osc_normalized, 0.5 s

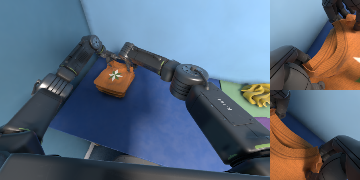R 639 83 860, -10 10 -99, 97 -21 -12, 11, tips 13 29 103, 18 52 104, 4 53 105, -11 50 102, -24 51 92. L 671 201 860, -13 0 -99, -79 60 11, 13, tips 13 -28 103, 17 -53 104, 3 -54 104, -11 -51 102, -24 -53 92. Base. Head 5 54. Camera 127 7 1360, 58 5 -81, 8 -100 0

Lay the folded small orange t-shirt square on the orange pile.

[0.021, -0.005, -0.004, 0.006, -0.017, 0.000, 0.62, -0.006, -0.008, 0.003, 0.000, 0.000, 0.000, 0.000, 0.000, 0.000, 0.000, -0.014, 0.000, 0.006, -0.013, 0.000, 0.019, -0.018, 0.001, -0.013, -0.012, 0.000, 0.60, 0.002, 0.013, 0.001, 0.000, 0.001, 0.006, 0.000, 0.006, 0.000, 0.000, 0.015, 0.000, 0.001, 0.017, 0.000, 0.000, 0.000, 0.000, 0.000, 0.000]
